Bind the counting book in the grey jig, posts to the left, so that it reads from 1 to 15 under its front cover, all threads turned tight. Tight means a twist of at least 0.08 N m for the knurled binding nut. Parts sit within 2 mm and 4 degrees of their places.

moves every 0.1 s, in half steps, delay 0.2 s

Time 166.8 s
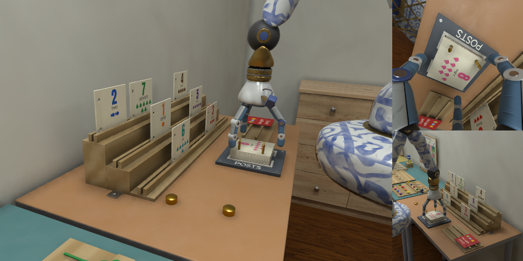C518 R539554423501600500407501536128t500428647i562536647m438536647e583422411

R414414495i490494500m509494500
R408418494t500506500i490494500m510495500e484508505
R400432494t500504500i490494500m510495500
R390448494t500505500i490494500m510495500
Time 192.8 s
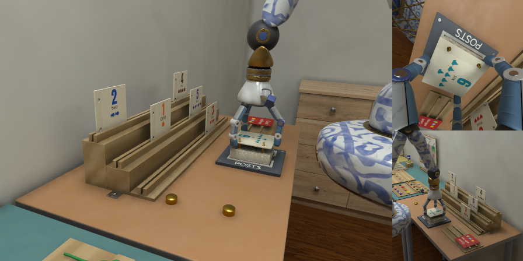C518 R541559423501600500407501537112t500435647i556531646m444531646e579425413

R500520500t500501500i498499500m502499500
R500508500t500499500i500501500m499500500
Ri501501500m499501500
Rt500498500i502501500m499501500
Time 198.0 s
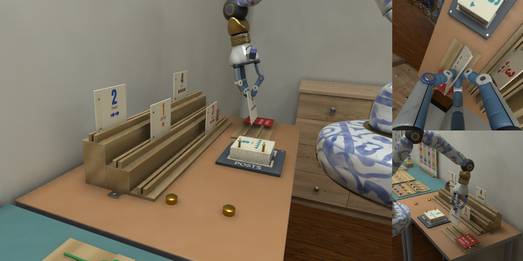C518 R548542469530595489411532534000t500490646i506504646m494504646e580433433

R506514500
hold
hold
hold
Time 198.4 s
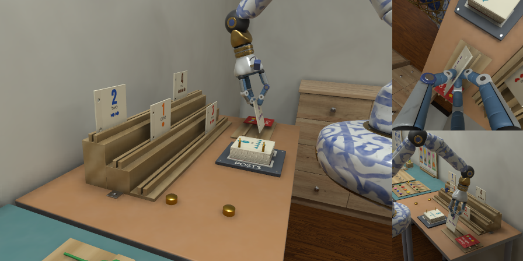C518 R551546469532594488412534534000t500490646i506504646m494504646e579435435

R500500500
R498510500
R498522500498500498500
R498526500
R498524500t500507497i491495495m509495495
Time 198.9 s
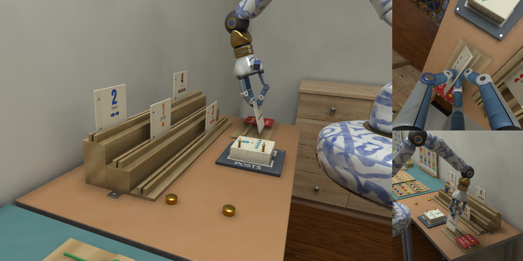C518 R551546469532594488412534534000t500490646i506504646m494504646e579435436

R500516500t500502499i497498498m503498498
Rt500499500i501500500m499500500
Rt500499500i501501500m499501500
Rt500499500i502501500m498501500
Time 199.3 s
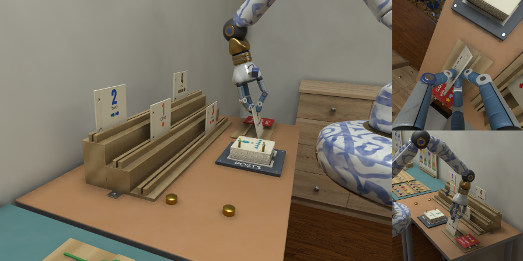C518 R551552469533594487413535533002t500489647i507504646m494504646e577438438

Rt500498500m498501500
Rt500494499i506503500m494503500
Rt500492499i508504500m491504500
Rt500495500i508504500
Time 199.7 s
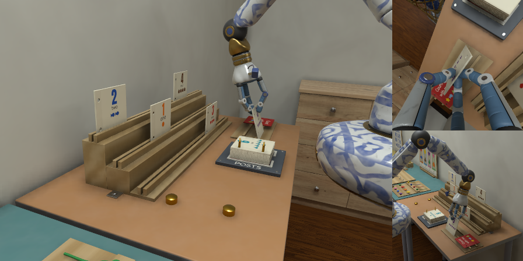C518 R551552469533594487413535533006t500487647i508505646m492506646e577438438

hold
R498502500t500498501i504502501m496502501
R486512505t500494500i506503500m494504500
R472526509500500502500t500497500i503502500m497502500
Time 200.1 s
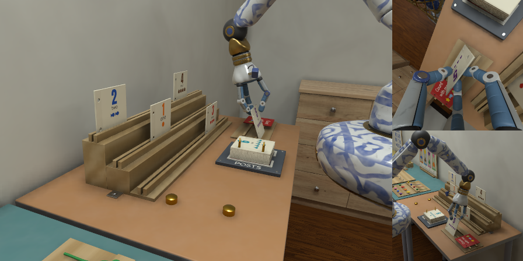C518 R551551469532594487412535533022t500480646i516509646m484509646e577438438

R470538509t500494500i506504500m494504500
R476542507t500498500i503502500m497501500
R482544507t500493500i507504500m493504500
R486542507t500498500i502501500m498501500
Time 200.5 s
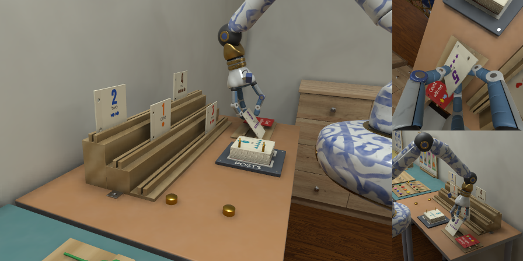C518 R546557471532594487412535533033t500475647i521512646m479512646e573443440

R484520507t500493500i506503500m494503500
R484496505502500504500t500497500i502501500m498501500
R506490498509500518500t500493500i507504500m493504500
R530492491513500533500t500489500i510505500m490506500
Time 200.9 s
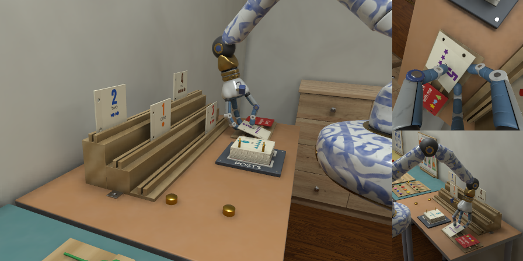C518 R542564472532594487412535533044t500470647i526515646m474515646e569449443

R541496484516500543500t500485500i514508500m486508500
R541502484516500541500t500483500i515509500m485509500
R528502491509500526500t500483500i516509500m484509500
R512498496t500483500i516509500m484509500
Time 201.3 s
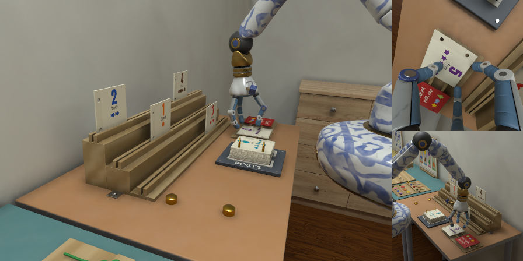C518 R546563471511599496407512536068t500457647i536521647m464521647e579438440

Rt500482500i516509500m484509500
R500500500500500500500t500487500i512507500m488507500
hold
hold
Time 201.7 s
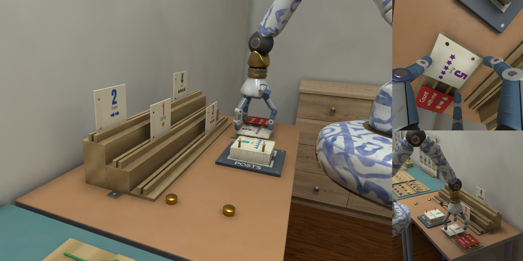C518 R550563469500600500407500536114t500435647i556532647m444532647e585434438

hold
hold
R504520498
R508538498500502500500t500504500i498499500m501499500
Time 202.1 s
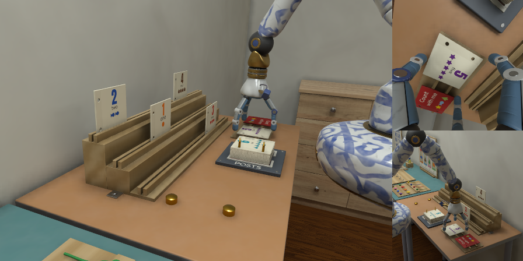C518 R550563469500600500407500536128t500428647i563536647m437536647e585434438

R506530500t500509500i494496500m506497500
R502512500t500511500i491495500m509495500
Rt500509500i491495500m509495500
Ri496498500m504498500
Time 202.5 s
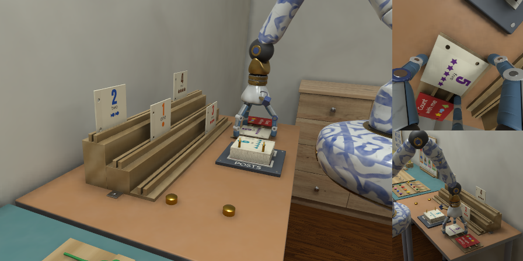C518 R551569469500600500407500537123t500432647i560535647m439535647e583437440

Rt500496500
Rt500499501i492495501m508496501
Rt500501501i491495501m509495501
hold
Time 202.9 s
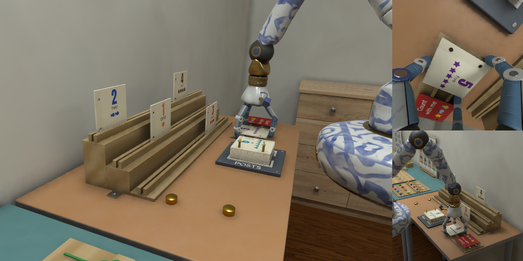C518 R551569469500600500407500537114t500435647i556532647m443532647e583437441

R500494496m508497501
R493462474
R486430449
R483432415
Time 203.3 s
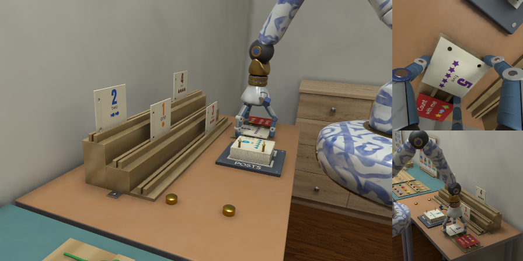C518 R551569469500600500407500537112t500435648i556530647m444531647e583436440

R480452391498500498500
R477472377
R479484375m508498501
R484490393498500498500
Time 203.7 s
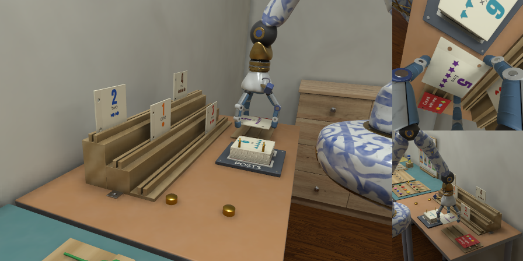C518 R546555449500600500407500537112t500435648i556530647m444531647e586425422

R489494416
R492498450
R495498478i491498501
R500500494498498498500
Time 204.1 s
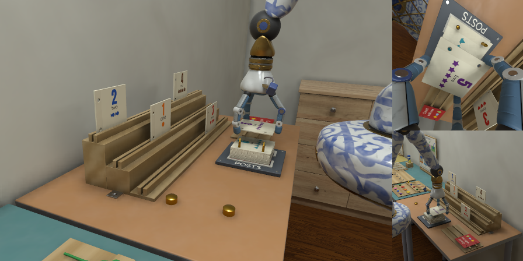C518 R543553429501600500407501537112t500435648i556530647m444531647e585423414

hold
hold
hold
Ri492497501
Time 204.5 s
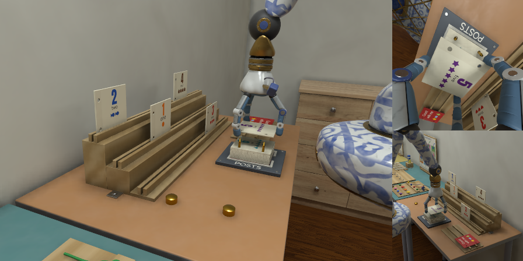C518 R542553427502600499407502536112t500435648i555531647m444531647e585423413

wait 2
R496506490
R491512480m509498501
R493516480
R498518488500498500500
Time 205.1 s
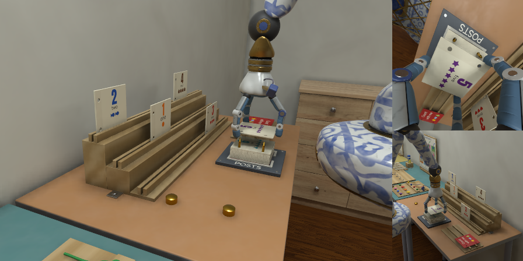C518 R542554425502600499407502536112t500435648i556530647m444531647e584423413

R498518494i491498501
R498518498
R500512500
hold
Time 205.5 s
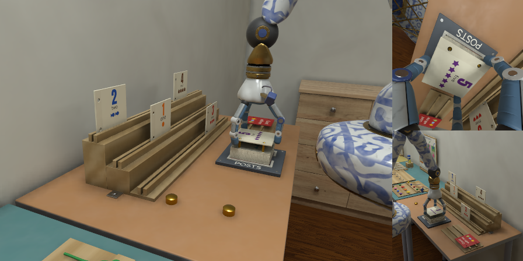C518 R541558423502600499407502536112t500435648i556531647m444531647e580425413

hold
R500500500
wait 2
R500510500
R500520500t500502500i493498501m506498501
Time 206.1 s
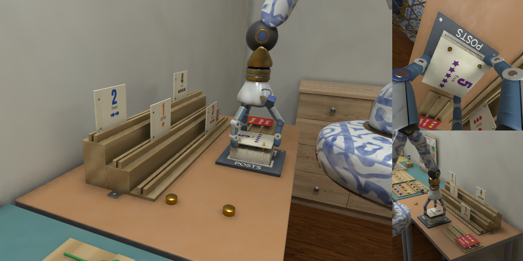C518 R541559423502600499407502536112t500435648i556531647m444531647e579425414

R500516500t500501500i498499500m502499500
R500508500t500499500i501500500m499500500
Rt500498500i501501500m499501500
Rt500498500i501501500m499501500
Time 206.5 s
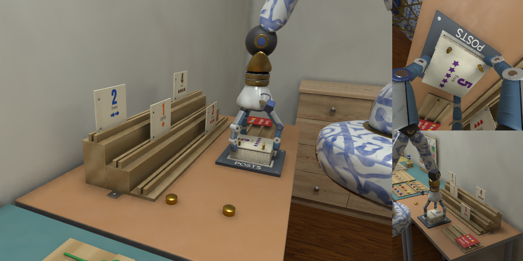C518 R541562423502600499407502536113t500435648i556531647m443531647e576427415

Rt500497500i502502500m498502500
Rt500497500i503502500m498502500
hold
R500494500i502502500m499501500
R496464504t500499499m499501500
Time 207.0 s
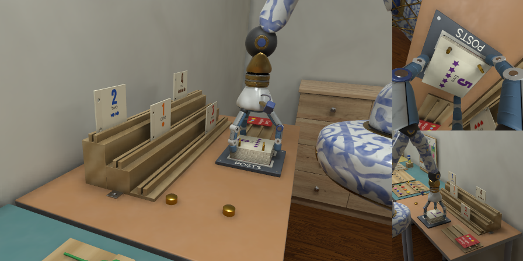C518 R541562423502600499407502536120t500431648i559533647m441533647e576427415

R490430512t500504499i498500500m502500500
R473410529t500510499i493497499m507497499
R454406546t500512500i490495500m509495500
R440408558i490495500m510495500
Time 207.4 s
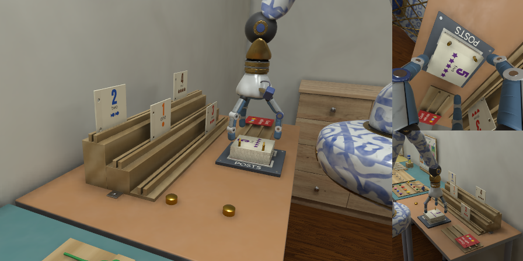C518 R539552425502600500407502536119t500433647i559533647m441533647e582424413

R435412565t500505500i489494500m510494500
R427426573t500503500i490494500m510494500
R421440579t500505500i490494500m510494500
R417454585500502502500t500507500i490494500m510494500e456536550
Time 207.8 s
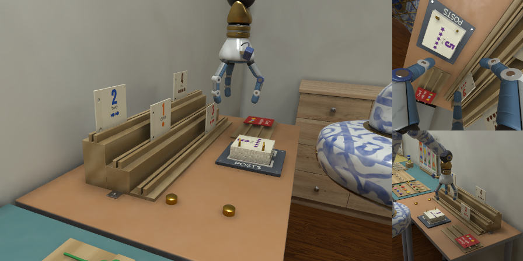C518 R526533438502600499407502536092t500444647i546527647m454527647e587422413

R414464590t500508500i490494500m510494500e448546556
R414470592t500508500i489494500m511494500
R413472588502500502500t500511500i489494500m511494500
R421476581502500504500t500512500i489494500m511494500
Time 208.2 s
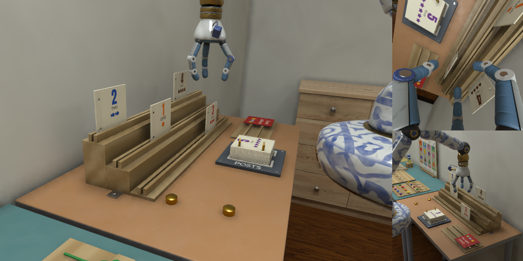C518 R508523456502600498407502536069t500452647i534520647m466520647e578429423

R431484571t500512500i489494500m511494500
R448500548t500513500i495497500m505497500
R465514525t500513500i495497500m505497500
R484514511t500502499i496498499m504498499
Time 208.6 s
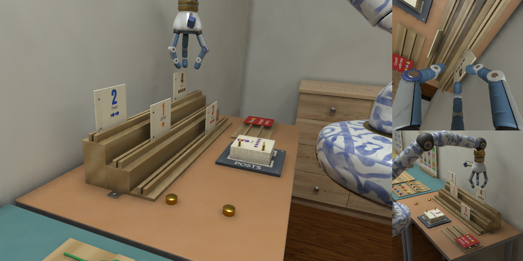C518 R492519472501600499407501536039t500467647i522513647m478513647e564444433

Rt500504498i491495497m509495497
Rt500502500i499499500m501499500
Rt500505499i497498499m503498499
R500504500t500500501i500500501m500500501
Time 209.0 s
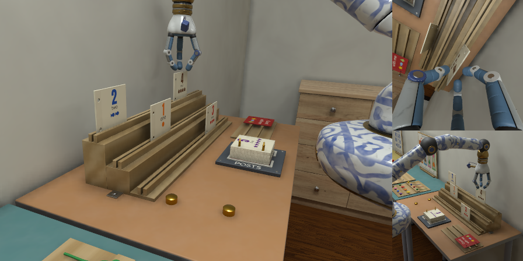C518 R489521474500600499407500536024t500475646i515509645m485509645e560451435

R498524500t500504501
R496542500i497498501m503498501
R496534500t500505500
R500514500t500506500i496498500m504498500
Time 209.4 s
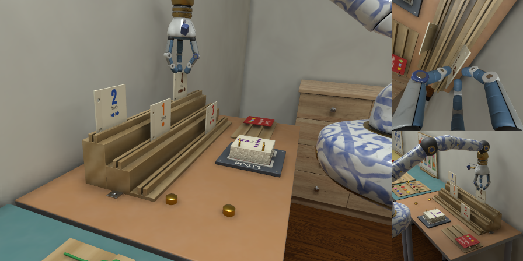C518 R489524474500600500407500536021t500479647i515509646m485509646e560451435

R502502500t500506500i495497500m505497500
Rt500506500i495497500m505497500
R500500500t500506500i495497500m505497500
Rt500506500i495497500m505497500
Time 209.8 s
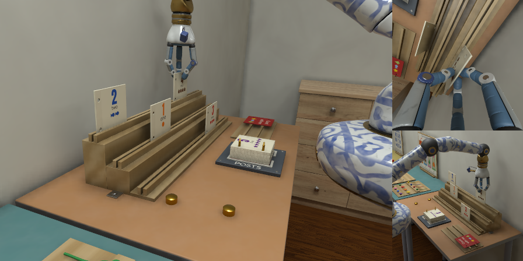C518 R489528474500600500407500536009t500486647i510506647m490506647e559452435

Rt500502499i498499499m502499499
Rt500505497i494496496m506496496
R500496500t500508494i490493492m510493492
R502472500t500510494i488492491m512492491
R506442498
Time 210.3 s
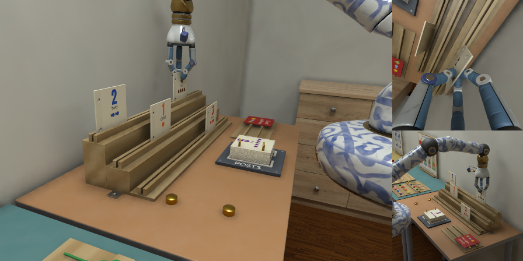C518 R489528474500600500407500536002t500489647i507505647m493505647e559452435

R524420493500500498500t500510495i489493493
R546418488500500496500
R577450485498500492500m511493493
R605494482498500490500
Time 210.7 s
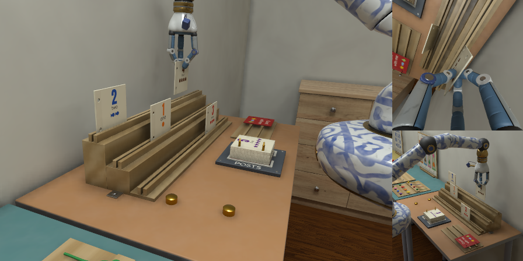C518 R491517474501600500407501536000t500489646i506504646m494504646e562448434

R613532481498500492500
R611554483496500492500
R606566490496500488500
R604572496493500484500
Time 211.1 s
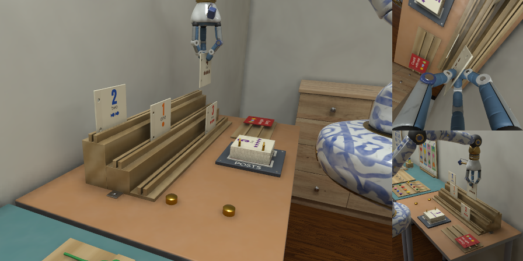C518 R511514470505600499407505536000t500489646i506504646m494504646e576433429

R600576500493500480500
R592580504491500476500
R582576509491500474500e489526536
R570568507491500474500
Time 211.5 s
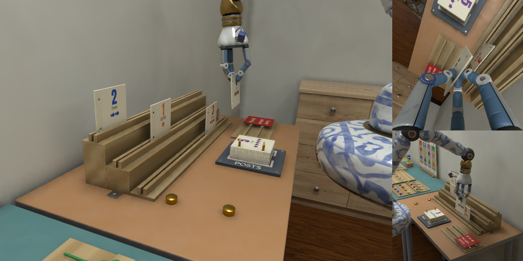C518 R534529468515599494408516535000t500489646i506504646m494504646e583429428

R544552504493500484500
R518534501498500492500
R506516502
hold
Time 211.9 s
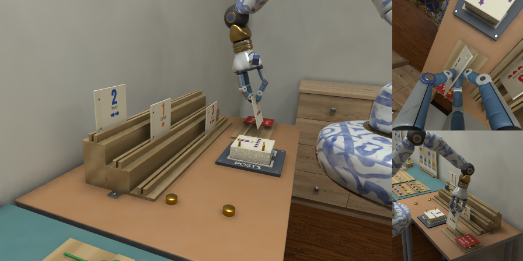C518 R550544469531594488412533534000t500489646i506504646m494504646e580434435

hold
hold
R502510500
R504522502498500500500
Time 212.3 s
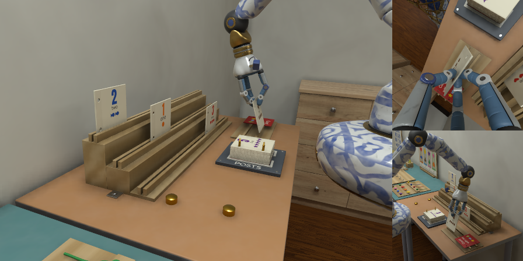C518 R550546469532594488412534534000t500489646i506504646m494504646e579435436

R504528502
R502526504498500500500t500508497i491495495m509495495
R502514502t500503499i497498499m503498499
R500504500t500499500i501500500m499500500
